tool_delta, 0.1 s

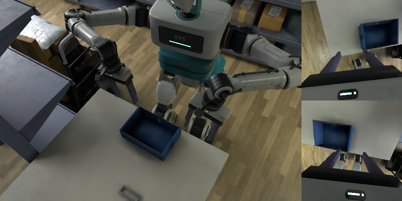R -172 886 655, 14 99 -9, -82 17 54, 90. L 113 887 484, -19 98 -4, -81 -14 56, 90. Base. Camera 1879, -6 81 58, 100 8 0

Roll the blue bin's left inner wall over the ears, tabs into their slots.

done
